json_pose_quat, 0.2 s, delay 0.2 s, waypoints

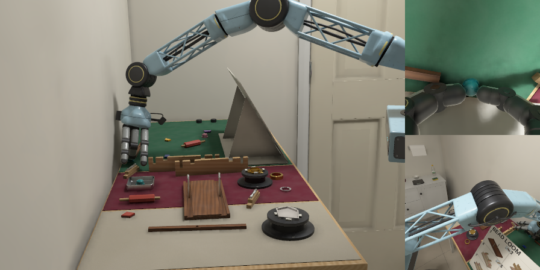R 969 115 12, 11 22 -97, -54 83 13, 13, tips 0 -21 159, 30 120 160, 0 15 161, -30 120 160. Base. Camera 225 1454 468, 33 -91 -25, -94 -33 -4
{"arm": {"position": [0.969, 0.115, 0.012], "rotation": [0.085, -0.277, 0.953, 0.091], "gripper": 0.013, "thumb": [0.000, -0.021, 0.159], "index": [0.030, 0.120, 0.160], "middle": [0.000, 0.015, 0.161], "ring": [-0.030, 0.120, 0.160]}, "base": [0.000, 0.000, 0.000]}

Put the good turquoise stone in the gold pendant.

{"arm": {"position": [0.970, 0.115, 0.022], "rotation": [0.085, -0.274, 0.953, 0.097], "gripper": 0.000, "thumb": [0.000, -0.018, 0.157], "index": [0.030, 0.109, 0.169], "middle": [0.000, 0.009, 0.158], "ring": [-0.030, 0.110, 0.169]}}
